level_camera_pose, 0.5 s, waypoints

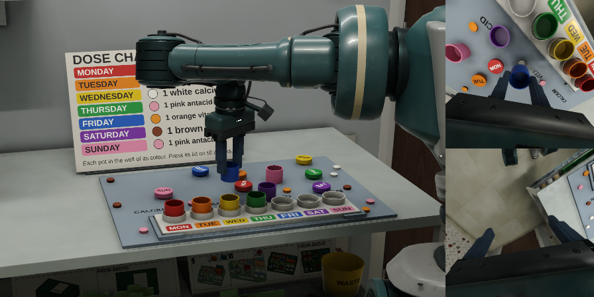R 583 402 1470, 0 100 0, -100 0 8, 110. L 19 553 1502, 0 100 1, -68 1 -74, 39. Base. Camera 641, 0 32 95, 100 -1 0
R646600618500600500400500508110 L505638626500600501432501426039 B500500500

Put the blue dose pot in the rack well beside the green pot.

L530637610500600500432501426035
